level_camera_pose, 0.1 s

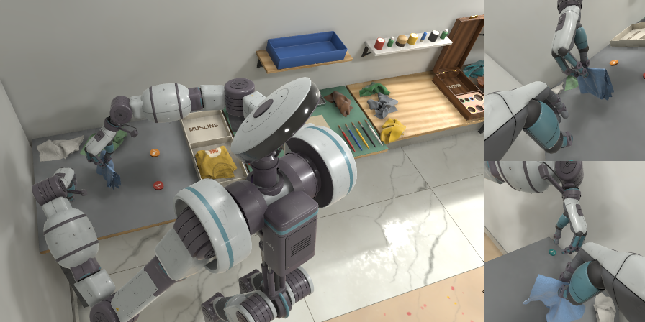R -413 1364 1015, -2 100 0, -80 -1 -59, 0, tips 21 47 153, 31 63 155, 5 61 153. L -507 1389 883, -2 100 8, 21 8 -97, 30, tips 21 -33 153, 30 -83 154, 6 -83 155. Base. Camera 1531, 8 78 61, 99 -10 0
R397841504498600500420499441000t500500500i500500500m500500500 L373847471498600508521508403030t500500500i500500500m500500500 B500500500

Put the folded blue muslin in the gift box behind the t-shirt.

R400834507499600500420499441000t504533486i496477489m501492496
